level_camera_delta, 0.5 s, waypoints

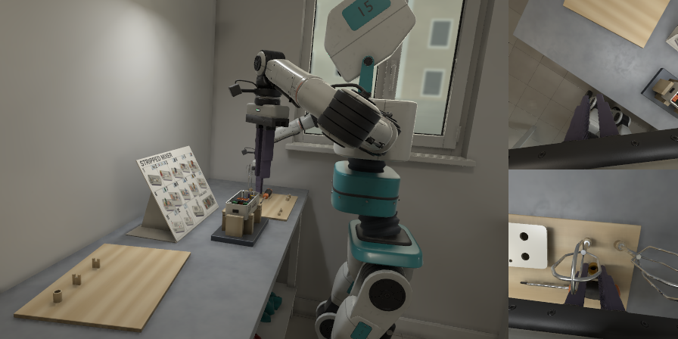R 51 454 1718, 0 100 1, 30 -1 95, 20. L 31 179 868, -1 100 0, -48 0 88, 15. Base. Camera 486, 1 20 98, 100 -6 0

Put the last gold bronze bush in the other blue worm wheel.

R494452469500473500481 B500500500
